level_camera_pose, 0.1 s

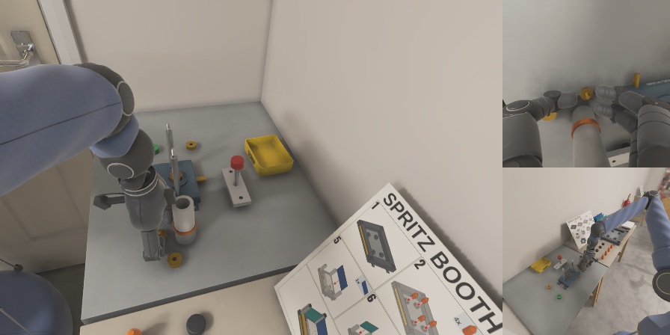R -147 561 382, 4 99 16, -12 -15 98, 27, tips 0 -26 158, 15 24 160, -15 24 160. Base. Camera 578, 6 68 73, 100 -8 0
R463640346504599516488485598027t500500500i500500500m500500500 B500500500

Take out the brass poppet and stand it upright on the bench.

R463641345504599516488485598026
